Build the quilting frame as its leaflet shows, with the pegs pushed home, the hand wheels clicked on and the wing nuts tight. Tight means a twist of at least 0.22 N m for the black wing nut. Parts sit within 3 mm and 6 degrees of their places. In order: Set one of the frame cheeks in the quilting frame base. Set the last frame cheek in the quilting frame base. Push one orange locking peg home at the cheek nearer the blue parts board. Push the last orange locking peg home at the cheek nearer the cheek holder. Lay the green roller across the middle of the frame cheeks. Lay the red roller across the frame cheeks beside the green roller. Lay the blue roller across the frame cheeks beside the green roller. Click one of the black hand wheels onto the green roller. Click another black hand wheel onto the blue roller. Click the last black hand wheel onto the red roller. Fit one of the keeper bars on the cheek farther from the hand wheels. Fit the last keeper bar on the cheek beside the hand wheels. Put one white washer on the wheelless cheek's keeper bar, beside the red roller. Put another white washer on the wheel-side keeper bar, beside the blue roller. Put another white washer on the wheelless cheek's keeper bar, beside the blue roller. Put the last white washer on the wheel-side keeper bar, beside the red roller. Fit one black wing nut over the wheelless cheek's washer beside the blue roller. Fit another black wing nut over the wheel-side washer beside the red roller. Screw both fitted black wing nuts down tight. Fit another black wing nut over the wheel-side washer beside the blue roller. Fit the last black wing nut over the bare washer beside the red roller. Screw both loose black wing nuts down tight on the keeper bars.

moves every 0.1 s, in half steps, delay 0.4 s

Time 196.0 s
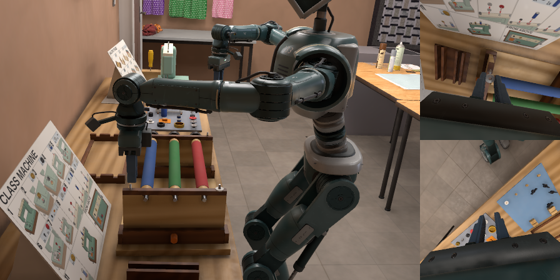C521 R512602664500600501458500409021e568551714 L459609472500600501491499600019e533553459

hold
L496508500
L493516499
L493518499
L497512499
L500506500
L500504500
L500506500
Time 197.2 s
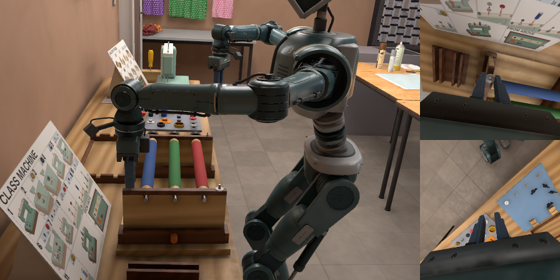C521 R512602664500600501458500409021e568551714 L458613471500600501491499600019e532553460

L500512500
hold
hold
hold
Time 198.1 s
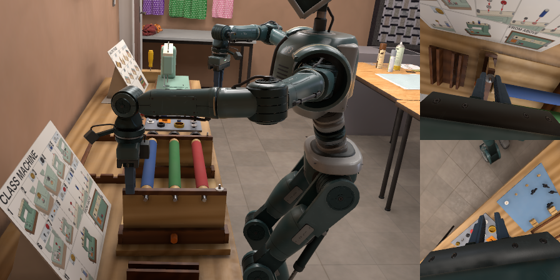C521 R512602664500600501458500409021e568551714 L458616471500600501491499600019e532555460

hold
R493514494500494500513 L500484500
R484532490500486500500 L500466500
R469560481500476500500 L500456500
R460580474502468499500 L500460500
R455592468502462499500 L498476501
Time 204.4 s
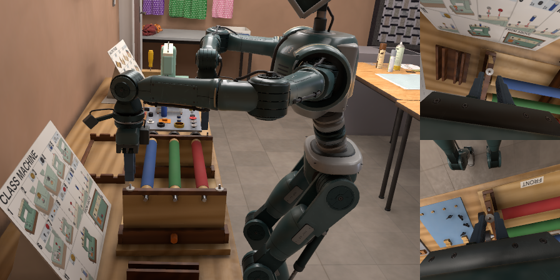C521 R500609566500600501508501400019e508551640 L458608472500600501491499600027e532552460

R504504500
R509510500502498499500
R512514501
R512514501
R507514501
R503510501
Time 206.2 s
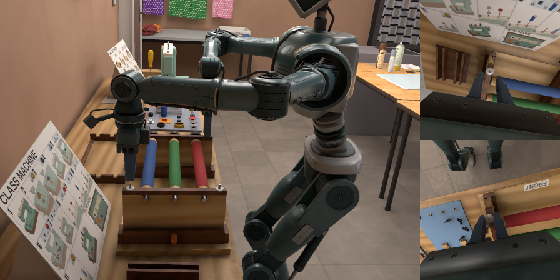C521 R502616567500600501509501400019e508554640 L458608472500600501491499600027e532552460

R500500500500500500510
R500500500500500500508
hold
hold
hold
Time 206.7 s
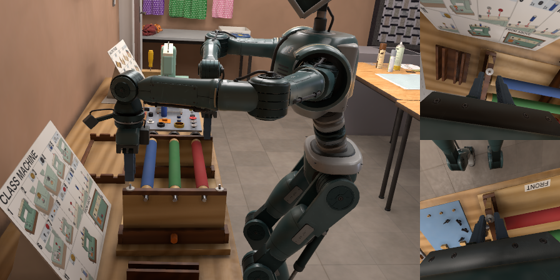C521 R502617567500600501509501400019e508555640 L458608471500600501491499600027e532552460

hold
R500486500 L503496516500500500519
R500470504 L504490538
R503454521 L505484568500502500500
R503450540 L507482593500506500500
R505460568 L510486608500510500500
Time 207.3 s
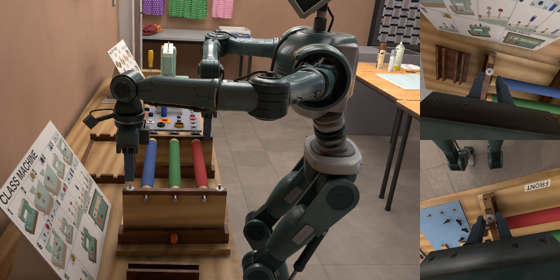C521 R502617567500600501509501400027e508555640 L458608471500600501491499600027e532552460

R508472589 L509492612500512500500e472486521
R510480599 L511498611500514500500
R510482599 L511498611500514500500
R509482597 L512500613502516499500
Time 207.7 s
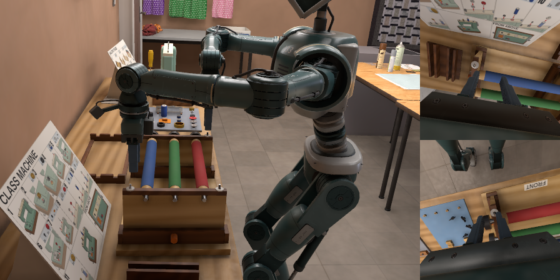C521 R502609571500600501509501400027e508550645 L459605484500600501493499600046e531551461

R508482589 L509500612502516499500
R507488567 L509500612500516500500
R505492544 L509500612500516500500
R501496522 L511502611500516500500e456488558
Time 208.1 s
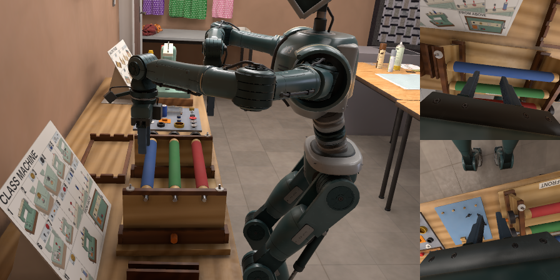C521 R504604591500600501509501400027e513548665 L462604508500600500503500600046e524549466

Re503490503 L510500610500516500500
L509500610500516500500
L510500614502516499500
L512500613502514499500
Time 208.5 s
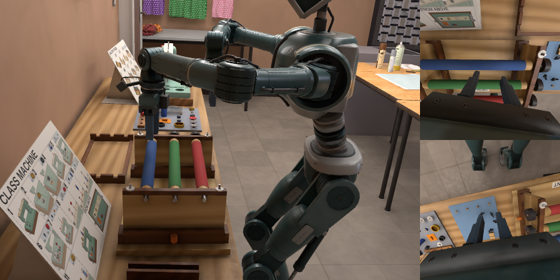C521 R506601606500600501509501400027e519548679 L464604532500600500515500599046e514549476

L511500611501516502500
L510508610501516502500
L510520608500516500500
L508540600500518500500
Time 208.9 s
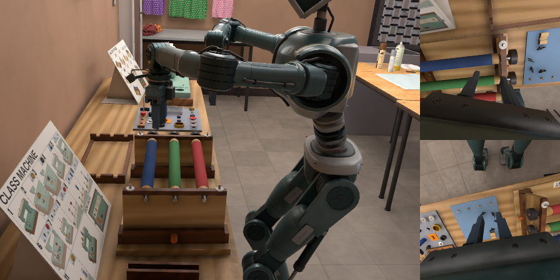C521 R506601606500600501509501400027e520546679 L466604556500600500526500597046e505547492

L507562587501518502500
L507584569501518502500
L505594550502518499500
L504602542502518499500
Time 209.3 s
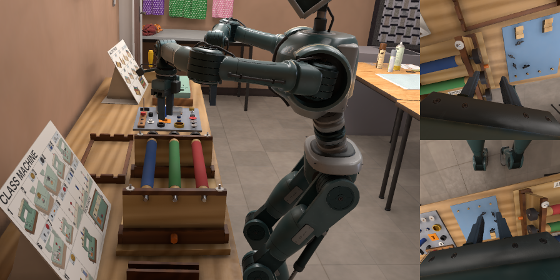C521 R506601606500600501509501400027e520546679 L468606579500600500537500593046e498548511

L503596536501514502500
L504576527501510502500
L501548517501508502500
L500524509
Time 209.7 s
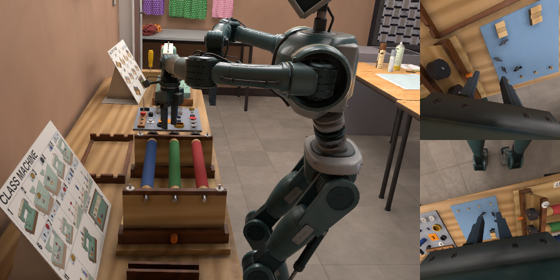C521 R506601606500600501509501400027e520546679 L470622595501600500549500587046e496557525

hold
hold
hold
hold
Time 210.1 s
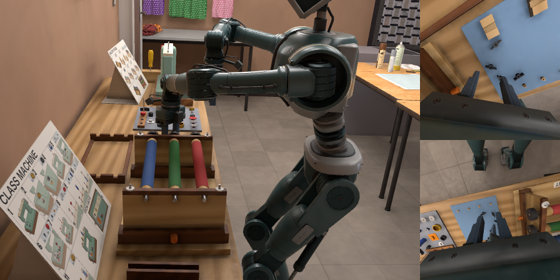C521 R506601606500600501509501400027e520546679 L471638601500600500557500582046e497566533

L501514497
L501532497500498500500
L501548497
L500554500501498502500
L500548500
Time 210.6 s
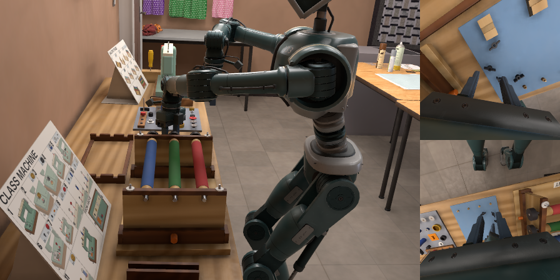C521 R506601606500600501509501400027e520546679 L470639601500600500557500582046e498566533

L501536502
L500520500
L500508500
hold
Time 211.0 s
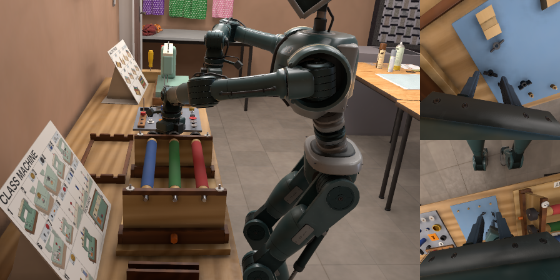C521 R506601606500600501509501400027e520546679 L471649601499600501556500583046e498571534

L500500500500500500460
L500498500500500500460
L500498500500500500460
L500500500500500500464
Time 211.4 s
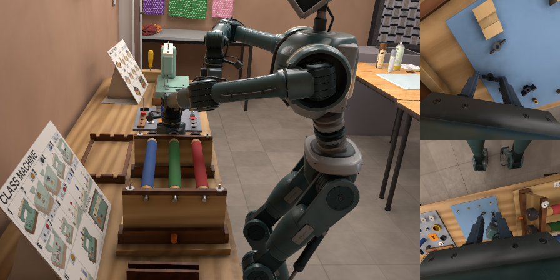C521 R506601606500600501509501400027e520546679 L471653601499600501556500583046e499574535

hold
hold
hold
hold
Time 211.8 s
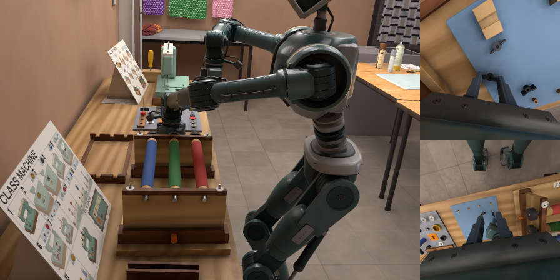C521 R506601606500600501509501400027e520546679 L471653601499600501556500583033e499574535

L500484500
L501464497
L503438488
L507418477
L510408465499500498500
L513406457e494438443
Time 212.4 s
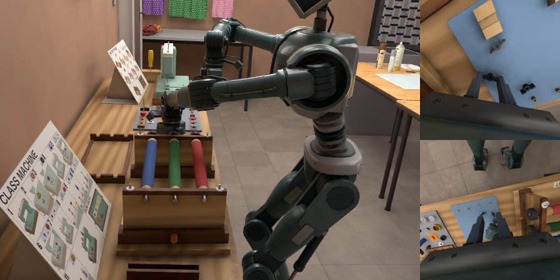C521 R506601606500600501509501400027e520546679 L471651601499600501556500583033e499573535

L513406452
L515404451
L516406449
L518412443
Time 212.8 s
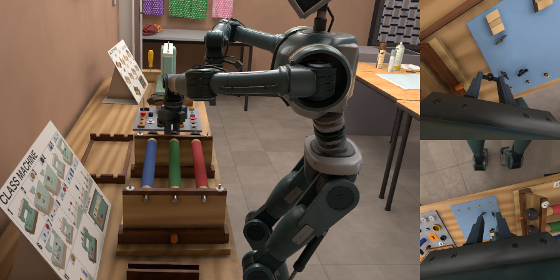C521 R506601606500600501509501400027e520546679 L472634595499600501556500583033e497564527

L523424430
R500502500500500500519 L526440418
R495512502500498500500 L529460405
R486524508500496500500 L530478403499500498500
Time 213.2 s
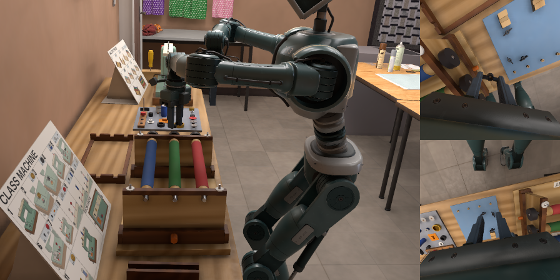C521 R506601606500600501509501400027e520546679 L476614584499600501556500583033e497552514

R474546516500492500500 L532492397
R465564520500488500500 L532498397
R458576524500484500500 L534500396499500498500
R456580524500484500500 L532500397e569504416
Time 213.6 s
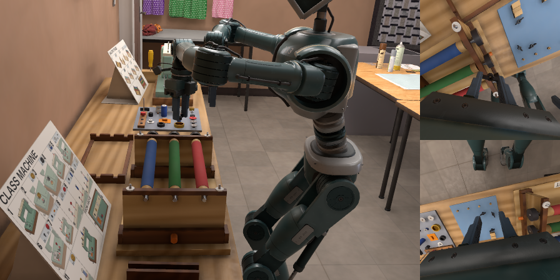C521 R505602607500600501510501400043e520547679 L482602566499600501556500583033e503545497

R455582527501484502500 L534500396e579502418
R455580527499484503500 L533500399499500498500
R457578526499486503500 L533500399
R461572525501486502500 L529500405
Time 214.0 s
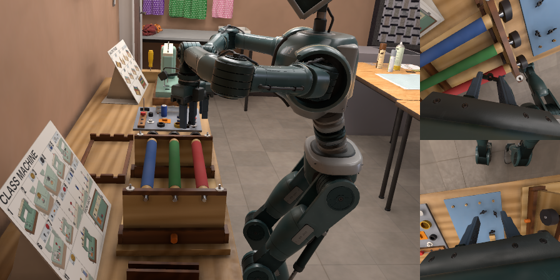C521 R497616611501600501519501402046e520554681 L489602545499600501556500583033e514547477

R470554516501490502500 L522500428
R481534511500494500500 L514500454
R490516507 L507500477
hold
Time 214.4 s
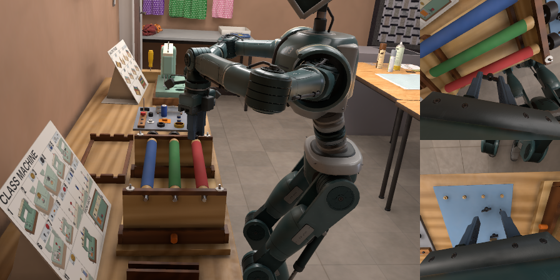C521 R488633617500600501529501404046e521563682 L495602523500600500556500583033e532549460

hold
hold
hold
R500514500
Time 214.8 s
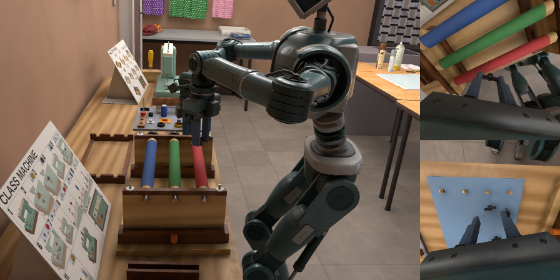C521 R485640619500600502534501406046e521566681 L498602514500600500556500583033e543551454

R501532497
R501548497
R500552500
R500548500
R501538502
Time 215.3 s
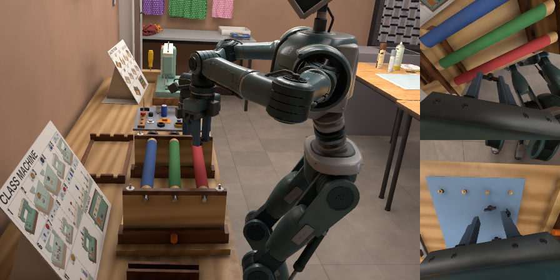C521 R485642619500600502533502406046e521567681 L498602514500600500556500583033e543551454

R500520500
hold
R500500500
R500500500500500500460
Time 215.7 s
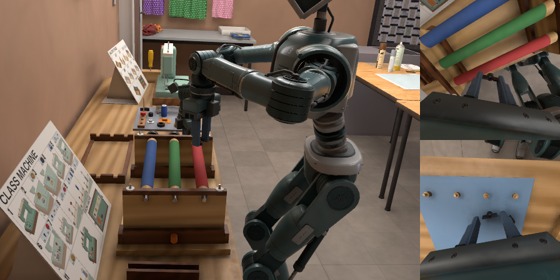C521 R485652619500600502533502406046e521572679 L498602514500600500556500583033e543551454

R500500500500502500460
R500500500500502500460
R500500500500500500466
hold
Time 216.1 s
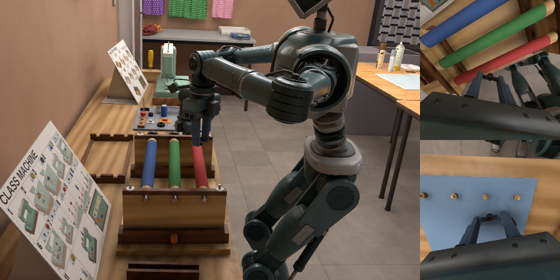C521 R485653619500600502533501406046e521573679 L498602514500600500556500583033e543551454

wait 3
R500484500 L489500490500482500500
R501466497 L476500476500460500500
R505444482 L463502462500438500500
R510432465499498498500 L456502452498424501500
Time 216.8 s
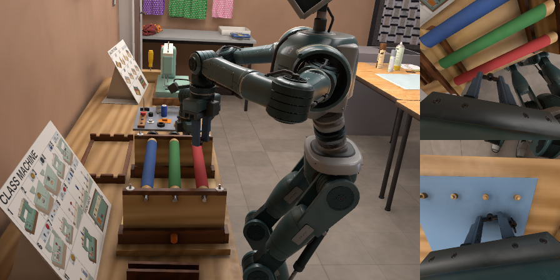C521 R485653619500600502533501406033e521574679 L498602514500600500556500583033e543551454

R515424447500496500500e479462474 L450502448498416501500
R521424435500494500500e475462465 L450502448498414501500
R522424428500494500500e473464455 L450502448498414501500
R522426428e475466454 L450502448498414501500
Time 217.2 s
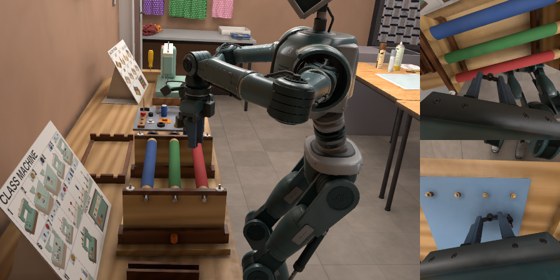C521 R485647618500600502533501406033e520570679 L494602510500600500533499595033e543552454

R520426429500496500500 L448500449500414500500
R523426430500494500500 L450502448500414500500e485498507
R521424431 L450502448498414501500e483488510
R522426428500496500500 L449502446498414501500e483490510
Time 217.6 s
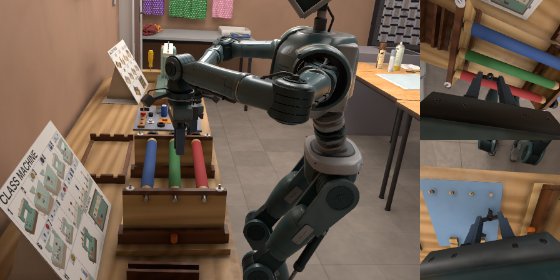C521 R489631605500600502536501407033e516563673 L483602499501600500471500596033e543552454

R522436424500494500500 L447500447498414501500e477496513
R524446417 L450500448498416501500
R526472413500496500500 L451504450498416501500
R524494419498496501500 L454506453498422501500
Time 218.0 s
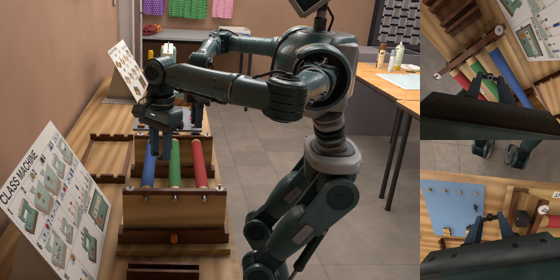C521 R493615590499600502539502408033e511555662 L473602488501600500420501560033e540551456

R515514447 L471516469498450501500
R507522477 L487524486499476503500
R501518497 L497518497
L500506500500498500500
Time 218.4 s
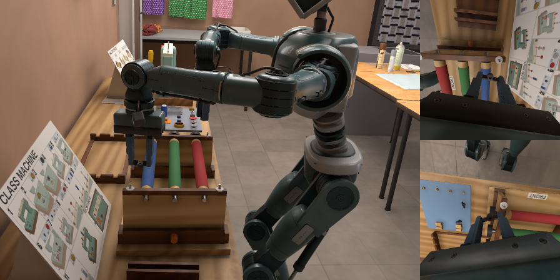C521 R499604573499600502542502409033e508549646 L462603477501600500400501501033e534550459

hold
R500500500
L500500500
hold
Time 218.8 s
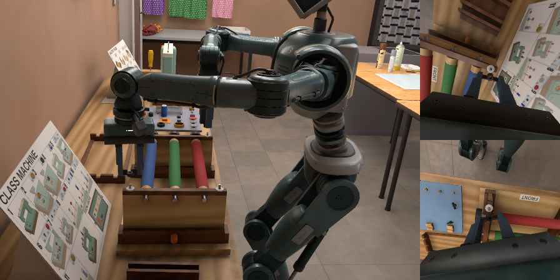C521 R501607566499600501543501410033e508551640 L458606473500600500403500477033e532551460

hold
R504506500 L501506497
R508512503 L500512496
R509514505501500497500 L501516493
R506514504 L502516495
R503512503 L501514497
R503510501 L499510498
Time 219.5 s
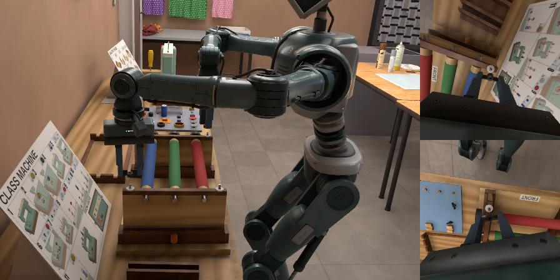C521 R501607566499600501543501410033e508551640 L458607473500600500403500477033e531551460

hold
R500502500 L500502500
R500504500 L500502500
R500506500 L500506500
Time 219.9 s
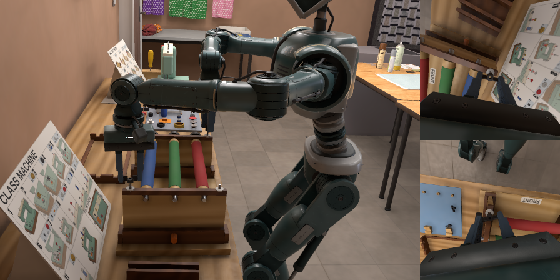C521 R502610566500600501543501410033e508553640 L458610472500600500403500477033e532552460

R498508501 L500508500
R500510500 L500510500
R500508500 L500508500
R500506500 L500506500
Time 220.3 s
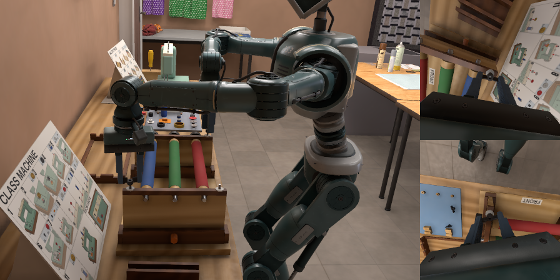C521 R503611566500600501543501410033e508553640 L458611472500600500403500477033e532553460

R500504500 L500502500
hold
hold
R500504500500548500500 L500504500503550501500
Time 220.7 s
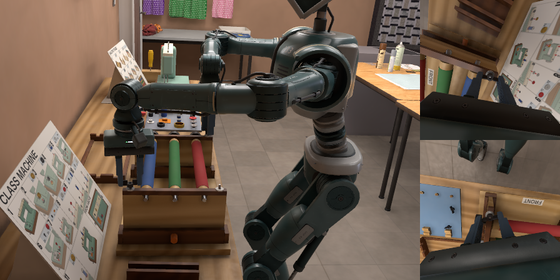C521 R502613566500600501543501410033e508554640 L458613472500600500403500477033e532553460

R500502500500598500500 L502504499501600502500
R500502500500624500500 L502504499501624502500
R500502500500626500500 L500504500500624500500
R500502500500624500500 L500504500500624500500e500498500
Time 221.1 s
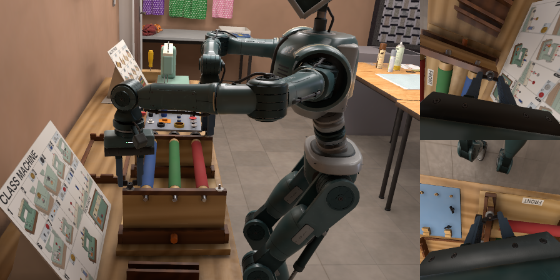C521 R502613566500600501541501409033e508554640 L458613472500600500402500480033e532553460

R500502500500622500500 L500504500501624502500
R500502500500622500500 L500504500501624502500
R500502500498622501500 L500504500500624500500
R500502500498624501500 L498504501500624500500
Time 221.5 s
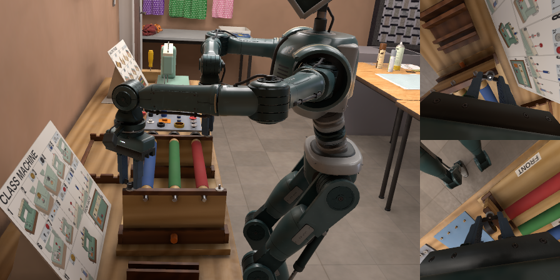C521 R502613566500600501456501410033e508554641 L458613472499600500422499562033e532554460

R499502498500624500500 L497504499501624502500e501496502
R499502498500622500500 L497504499501624502500
R499502498500624500500 L497504499501626502500
R499502498498624501500 L498504501501624502500
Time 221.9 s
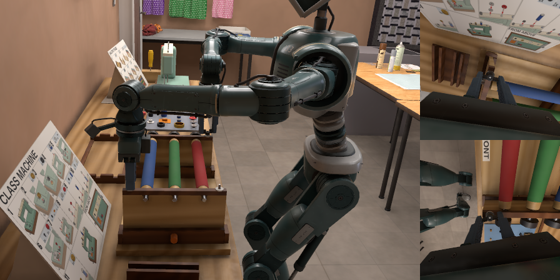C521 R503613567499600500402499478033e508553641 L458613471499600501500499600033e533554459

R499502498498624501500 L498504501501624502500
R499502498500622500500 L498504501500624500500
R499502498500624500500 L498504501500624500500
R497504499500622500500 L499504503503622501500e495500502
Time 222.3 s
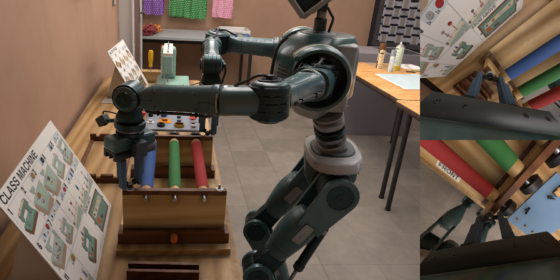C521 R503613567499600500422499563033e508553641 L458613471499600501578500562033e533554459

R497502499500616500500 L499504503503616501500
R497502499500576500500 L499502503500576500500
R498500501500530500510 L501500502500530500510
R498500501501504502509 L501500502503506501509
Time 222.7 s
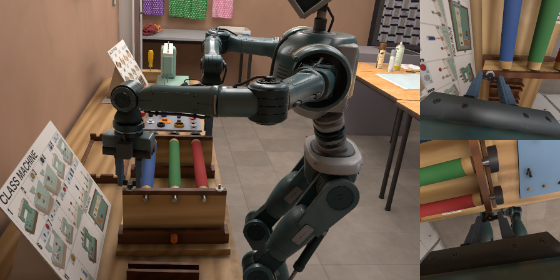C521 R503613566499600501500499600033e508552640 L458613471500600502598501479033e532555460

hold
hold
R500500500500492500500 L500500500500492500500
R500500500500450500500 L500500500499450498500
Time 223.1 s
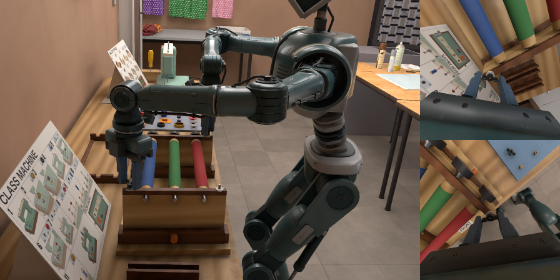C521 R503613566499600501543499590041e508552640 L458613471500600501579501438041e532555460

R500500500500404500500 L500500500499404498500
R500500500499382498500 L500500500500380500500e502496499
R500500500499376498500 L502500499500376500500
R500500500500378500500 L502500499502378499500
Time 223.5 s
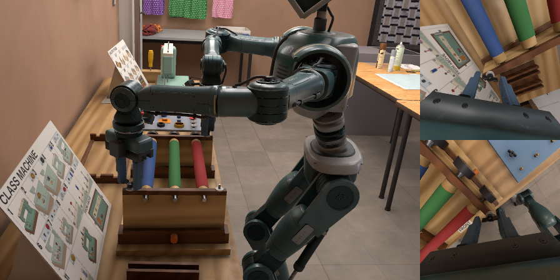C521 R503613566498600502537499593042e508551640 L458613471500600502582501443042e532555460

R500500500500378500500 L500500500502378499500
R500500500500378500500 L501500502499378498500
R498500501500376500500 L503500501499378498500e500494500
R500500500500376500500 L501500502500376500500
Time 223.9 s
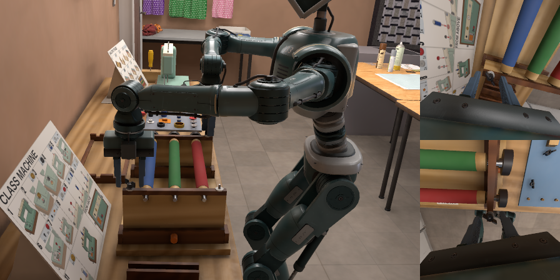C521 R503613566499600501455499589042e508553641 L458613471499600502597500524042e532554459

R500500500500376500500 L500500500500376500500
R500500500500378500500 L501502502501378497500
R498500501500376500500 L499500503501376497500
R499500498500376500500 L498500501500376500500e499492503
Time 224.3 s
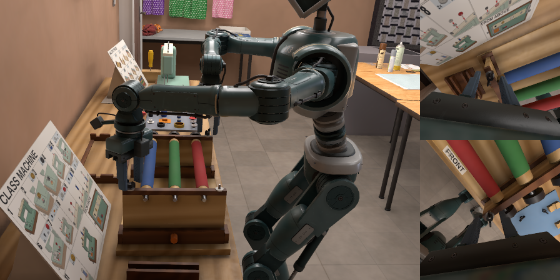C521 R502613567499600500402499520042e508553641 L458613471499600501542499591042e533554459

R499500498500386500488 L500500500500386500488
R500500500500428500500 L500498500500428500500
R500500500500472500500 L500500500499470498500
L500500500500494500494
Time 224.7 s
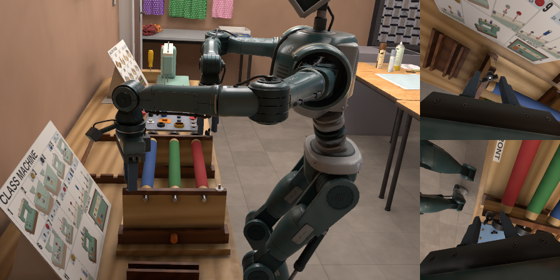C521 R502613567500600500424500436042e508554641 L458613472499600501454499589042e533554459

hold
R500500500500500500500
R500500500500508500494 L500500500499510498500
R500500500500550500500 L500500500500550500500
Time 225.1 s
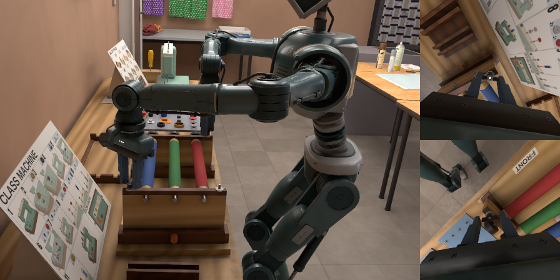C521 R502613566500600500458500409036e508555641 L458613472499600500421499561033e532553460

R500500500500596500500 L500500500500596500500
R500500500500618500500 L500500500500618500500
R500500500500622500500 L500500500499622503500
R500500500500622500500e501488502 L499500498501622502500
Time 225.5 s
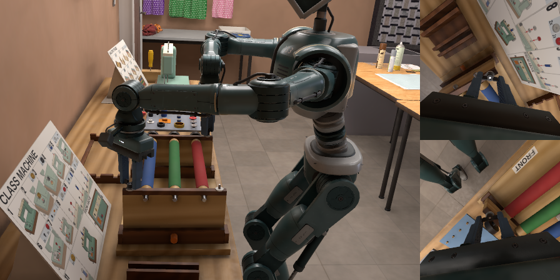C521 R502613566500600501452500412033e508555641 L458613472499600501425499566033e532553460

R500500500498622501500 L499500498501622502500e500498500
R500500500498624501500 L499500498499624503500
R500500500500626500500 L499500498499626503500
R499500498500622500500 L499500498501622502500
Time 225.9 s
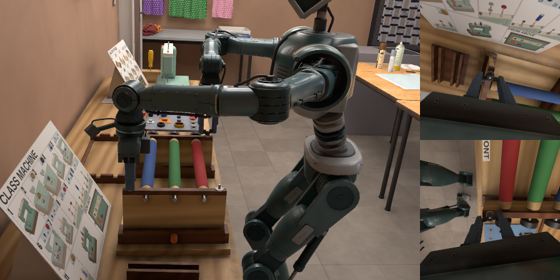C521 R502613567499600500403500478033e508554641 L458613471499600501499499600033e533554459

R499500498500622500500 L497500499501622502500
R500500500498624501500 L498500501499624503500e496498502
R498500501498626501500 L498500501499626503500
R498500501500624500500 L498500501501624502500
